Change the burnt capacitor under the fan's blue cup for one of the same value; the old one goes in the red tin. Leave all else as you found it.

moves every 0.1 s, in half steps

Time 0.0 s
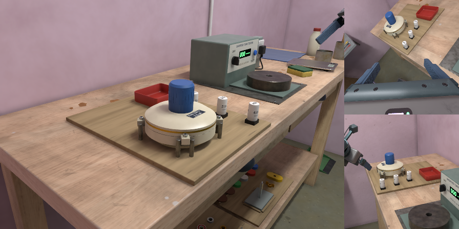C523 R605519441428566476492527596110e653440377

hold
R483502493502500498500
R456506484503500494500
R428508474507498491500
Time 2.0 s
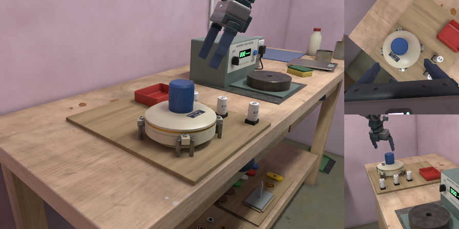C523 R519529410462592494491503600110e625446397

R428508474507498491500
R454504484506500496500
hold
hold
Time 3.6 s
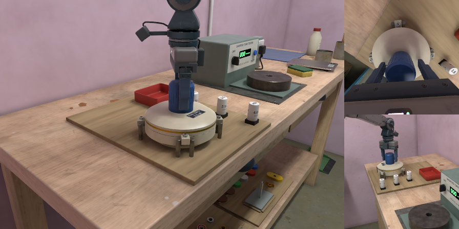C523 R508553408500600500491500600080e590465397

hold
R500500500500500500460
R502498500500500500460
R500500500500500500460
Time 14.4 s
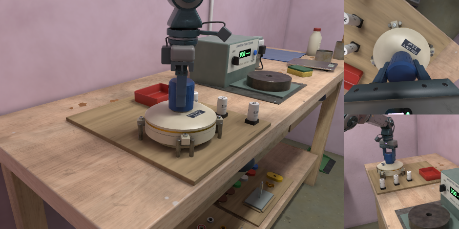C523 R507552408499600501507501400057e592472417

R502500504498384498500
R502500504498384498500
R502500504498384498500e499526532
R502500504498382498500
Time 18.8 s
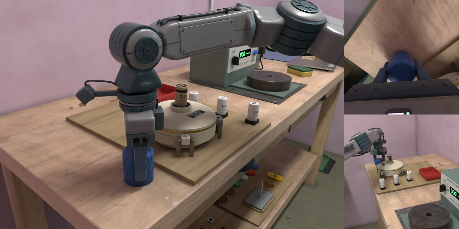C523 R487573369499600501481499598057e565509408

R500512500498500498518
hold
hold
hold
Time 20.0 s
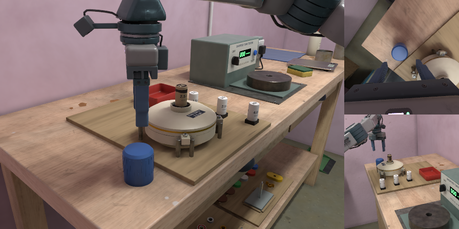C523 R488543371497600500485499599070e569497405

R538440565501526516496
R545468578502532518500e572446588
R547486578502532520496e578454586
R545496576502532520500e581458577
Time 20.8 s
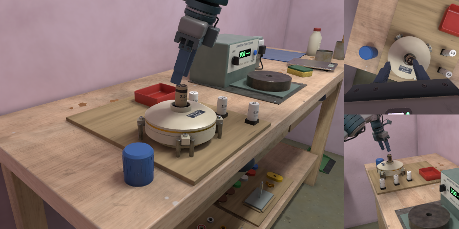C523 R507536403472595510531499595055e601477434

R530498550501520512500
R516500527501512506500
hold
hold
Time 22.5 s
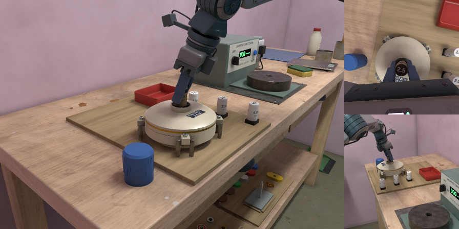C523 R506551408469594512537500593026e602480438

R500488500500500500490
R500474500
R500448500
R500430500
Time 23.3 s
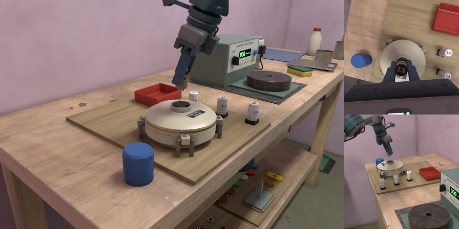C523 R506540408469594512537500593026e604476436

hold
hold
R490506529502502502500
R483514560502504504500e502520522
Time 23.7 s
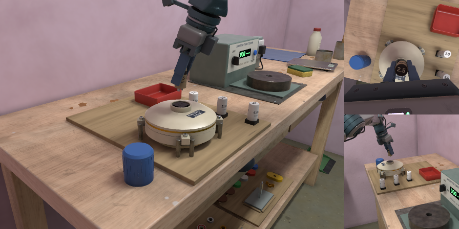C523 R505541412468594514538499592026e604476436

R477520584502504504500
R474522595503506506500
R470522599503506506500
R471524601503506506500
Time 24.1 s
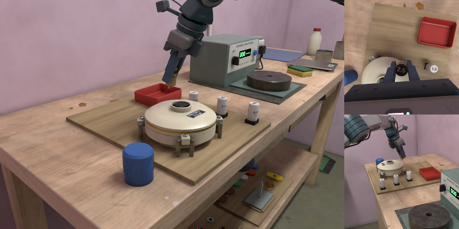C523 R500545429466593516541500591026e604482442

R471524603503506506500e496538526
R473522601503506508500e494540527
R473522601503506508500e492540523
R473522601503508506500e487540517
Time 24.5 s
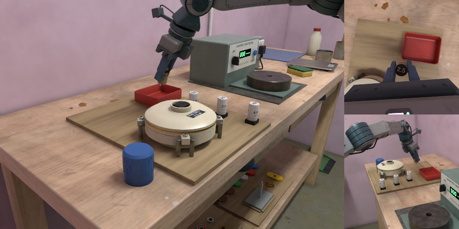C523 R494550450463591518545500589026e603490447

R470522599504508506500e483542513
R472524597504506506500
R475520584503504506500
R482514566503504506500
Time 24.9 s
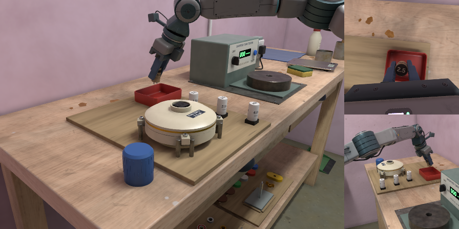C523 R488555471460589522549500587026e599499450

R489506535
R497502512
hold
hold
R500532498
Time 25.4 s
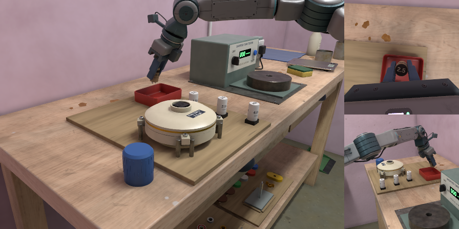C523 R487556474459588523550500587026e598501450

R500562496
R500566496
R502544498e499522510
R502520500
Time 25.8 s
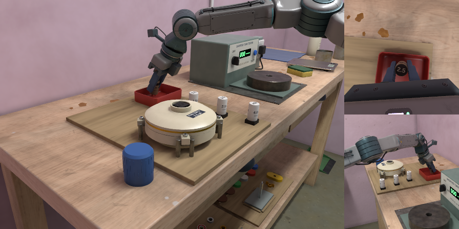C523 R487566474459588523550500587026e598505451

R500510500
hold
hold
R500500500500500500524
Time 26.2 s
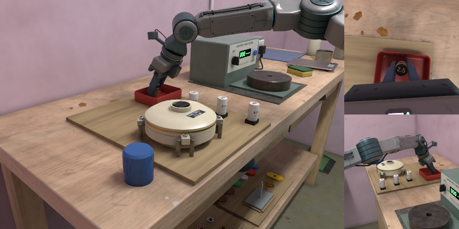C523 R487568474459588523550500587026e598506452

hold
hold
hold
R502494498
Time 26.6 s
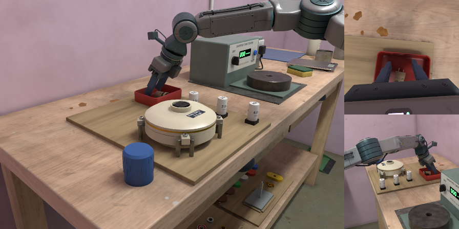C523 R487568474459588523550500587050e598506452

R506468496
R513438493
R531420481500498498500
R549422468498496496500
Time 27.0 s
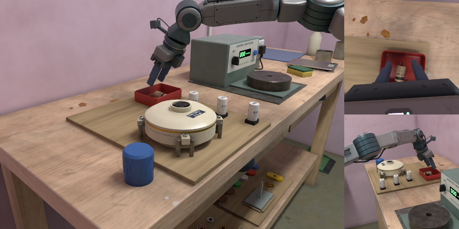C523 R490558472460589523549500587050e601499451

R572450454497496494500e567446512
R588480444497494494503
R593502438495492492500
R595506436495492492500
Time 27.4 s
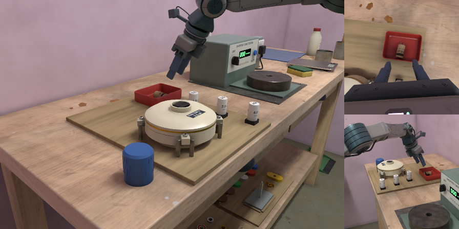C523 R507551461462590520546500589053e616488453

R595510436495492492500e573460504
R597510435495492492500e570464502
R595510436495492492500e568466498
R593508436495492492503e564468493
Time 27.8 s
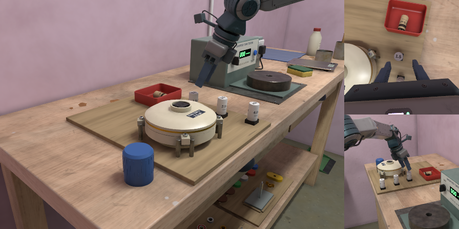C523 R524553449465592516541500591053e631479453

R580506445495494492500e555474491
R563506458497494494500e542482492
R534504477
hold
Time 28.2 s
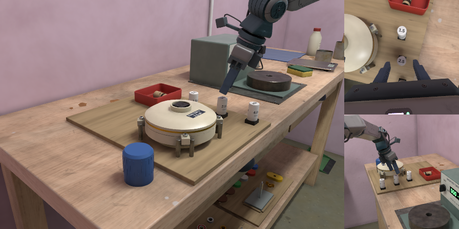C523 R539554439468594513537499593056e640475451

hold
hold
hold
hold
R494538503
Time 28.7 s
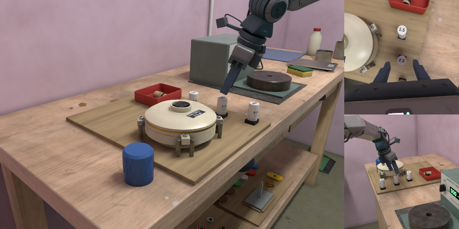C523 R539554439468594513537500593056e640475452

R488572505
R484578505
R486556505
R492528503
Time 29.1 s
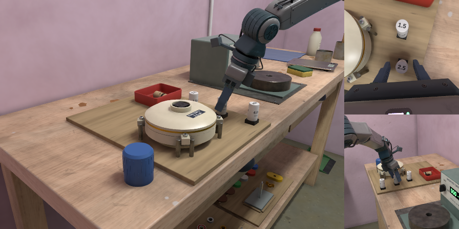C523 R536568440468594513537500593056e634480454

hold
R500500500
R500500500500500500460
R500500500500500500460
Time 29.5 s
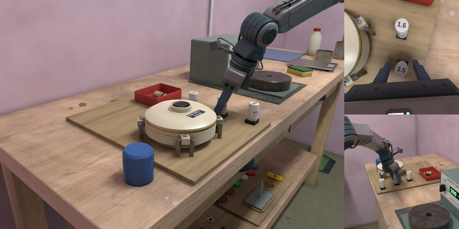C523 R536569440468594513537500593056e633481454

R500500500500500500460
R500500500500500500490
R500500500500500500490
R500500500500500500490
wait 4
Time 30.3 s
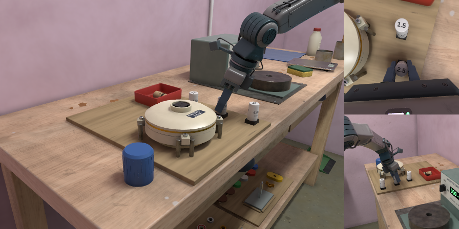C523 R536569440468594513537500593026e633481454

R500466500e512494499
R500432498e519482492
R498404496e523470482
R491394491e514466477
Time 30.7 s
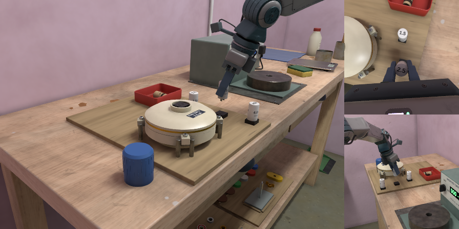C523 R536555440468594513537500593026e636477453

R473402470
R454420452
R434452431
R423476420
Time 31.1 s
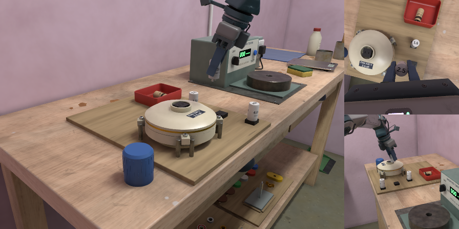C523 R525540429469594513537500593026e629472446

R421494417e407508466
R421500418
R427510424
R436520431
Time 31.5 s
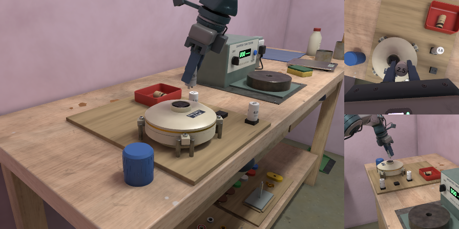C523 R509541412469594513537500593026e611474438

R460530457
R483534483
R498522498
hold
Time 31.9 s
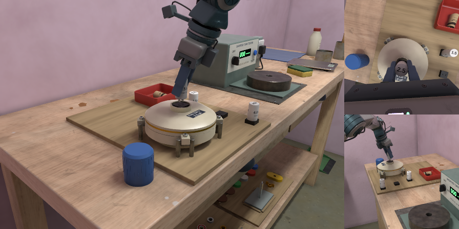C523 R506547408468594513537500593026e603476436

hold
hold
R500500502
hold
R500500502
R500500502
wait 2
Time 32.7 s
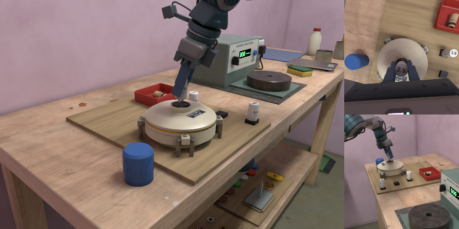C523 R506547409468594513537500593026e603476436

R500504500
R500508500
R500512500
R500512500
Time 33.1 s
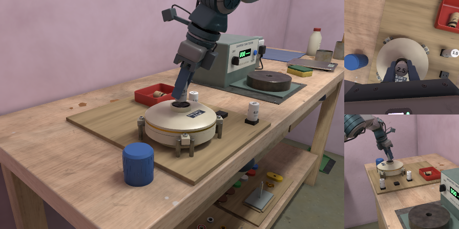C523 R506549409468594513537500593026e603477436

R500512500e497510508
R500512500
R500512502
hold
hold
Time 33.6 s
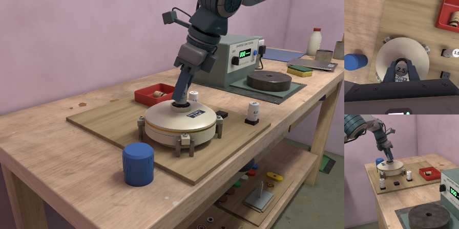C523 R506550409468594513537500593026e603478437

R500514502
R500520502
R500526502
R500528502
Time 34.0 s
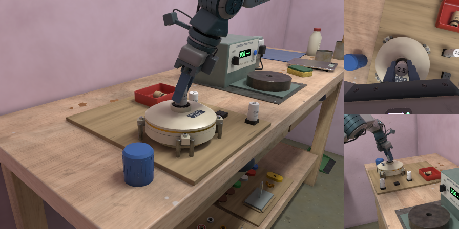C523 R506551408467594513537500593026e603478437

hold
hold
R500510502
R500500502
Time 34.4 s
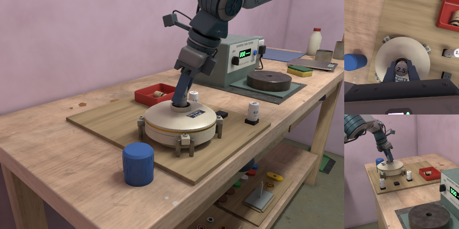C523 R506551408468594513537500593026e603478437

R500496502
hold
hold
R500496502500500500526
hold
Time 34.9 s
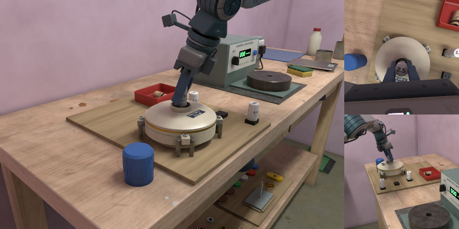C523 R506551409468594513537500593034e603478437

hold
hold
R500484498
R500456500
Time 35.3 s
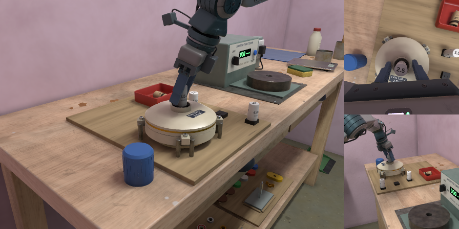C523 R506550409468594513537500593052e603478437

R495434486500494500506
R487432465500484500500
R479454442500474502509e481504486
R474482426500466502500
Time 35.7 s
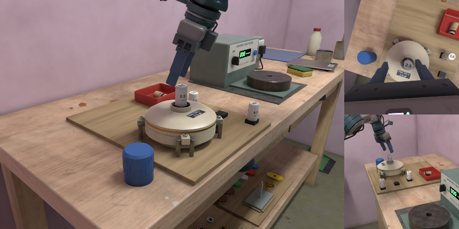C523 R503537402467594509527500596067e602475434

R469508420500464502510
R467522415500462504500
R468536410500462504511
R468544410498464502500e446542481
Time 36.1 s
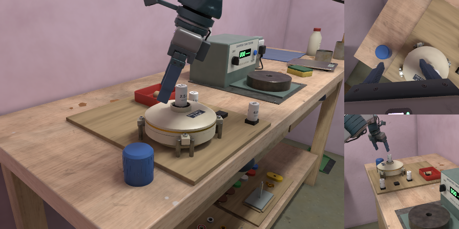C523 R497541385464593501501500600088e593480430

R469548416498468502507e446546481
R474542430500472502500e456538482
R484528453500482502500
hold
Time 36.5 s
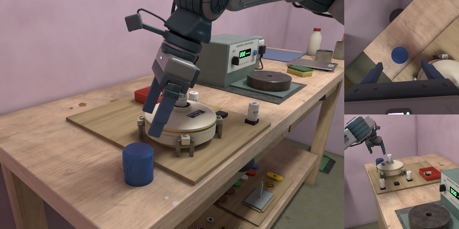C523 R492549371464593494482500598095e584488426

hold
hold
hold
hold
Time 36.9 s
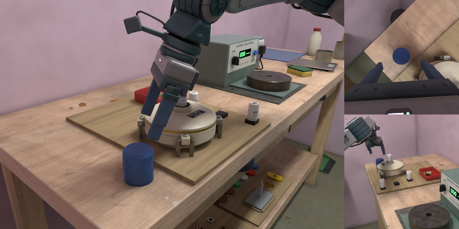C523 R491550370463593493481500598095e584488426

R496516498501498492497
R492532497502498482500
R486548495506500473495
R486552497507502469491
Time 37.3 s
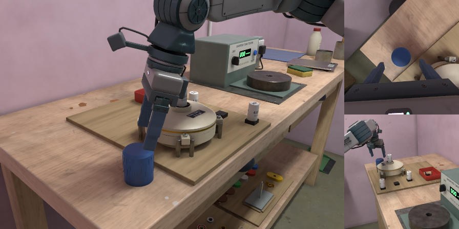C523 R489557370476597495481500598083e578493421

R486554497507500469500
R486556495505500469497
R490556495506500473500
R492556497504500480500
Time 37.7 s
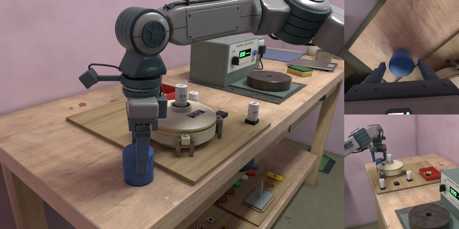C523 R487568369497600499481500598080e568503410

R496544498503500490500
R498532502e492522497
R500514500e496514504
Re498508504
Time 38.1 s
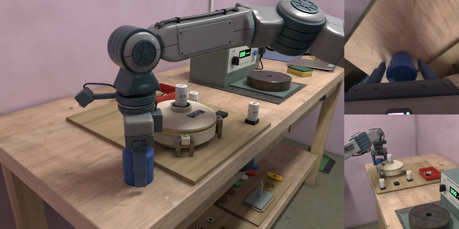C523 R486574369500600500481500598080e565509407

hold
R500498500500500500460
R500500502500500500460
R500500500500500500460
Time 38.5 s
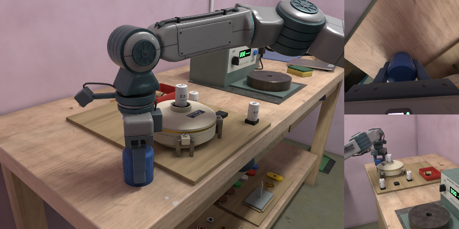C523 R486574369500600500481500598057e565509407

R502500500500500500490
R500500500500500500490
R500500500500500500490
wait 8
R502470498
R502440498
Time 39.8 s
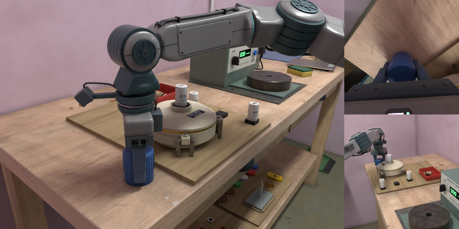C523 R486572368500600500481500598057e565508407

R502410500
R500402504
R505398514
R514404527
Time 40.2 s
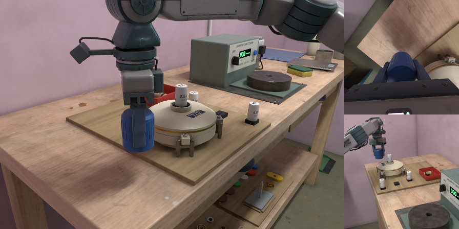C523 R487553369500600500481500598057e567499404

R526418550e529462532
R536434567
R543454583
R546466586
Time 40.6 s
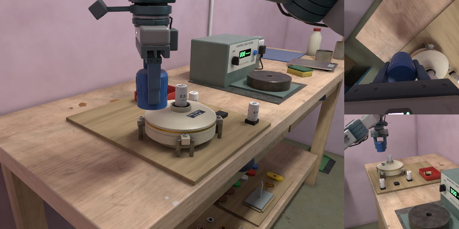C523 R493539382500600500481500598057e575491413

R548474590
R548476590e554480568
R548482588
R543492581
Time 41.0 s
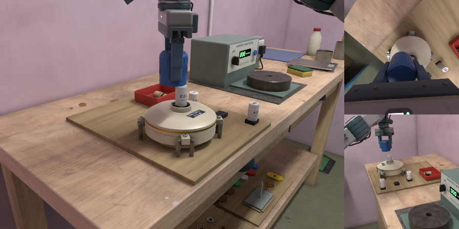C523 R503534401500600500481500598057e586486427

R529512554
R514528525
R503526506
hold
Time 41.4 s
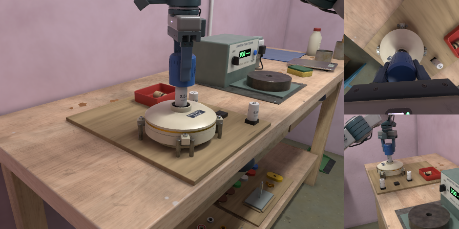C523 R507537408500600500481500598057e591486433

hold
hold
R500534500
R500564500
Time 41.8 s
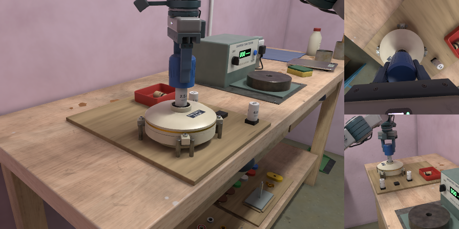C523 R507540408500600500481500598057e591487433

R500572502e496530522
R500552502
R502530500
R500514500500506500500
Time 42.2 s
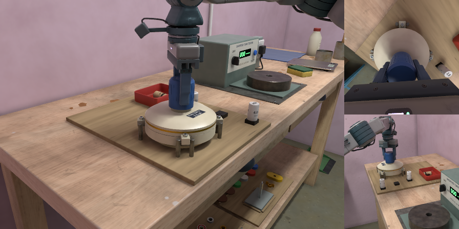C523 R507551408500600500481500598057e590491437

R500504500500532500500
R500504500500564500500
R500504500500592500500
R500504500500608500500e505478486
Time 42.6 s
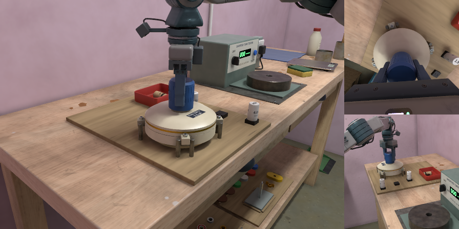C523 R507551408500600500520500598057e591488435

R502504500500616500500
R502504500500618500500
R500504500500618500500e504476480
R500504500500618500500
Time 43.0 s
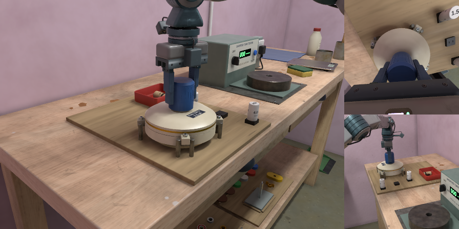C523 R507551408500600500585500552057e592483431

R500504500500618498500
R500504500500618498500
R500504500500618498500e502478476
R500504500500618498500
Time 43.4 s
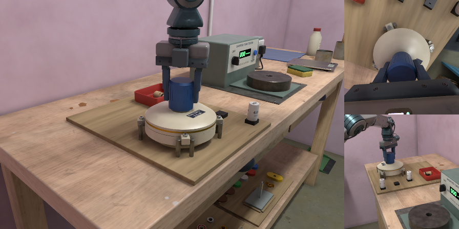C523 R507551408500600500596500472057e592478425

R500504500500618498500
R500504500500618498500e498482474
R500504500500618498500
R500504500500618498500
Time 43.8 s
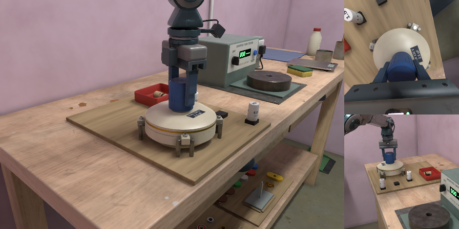C523 R508552408499600500543501410057e593473420

R500504500500618498500
R500504500498618498500e496490472
R498504500498618498500
R500504500498618498500
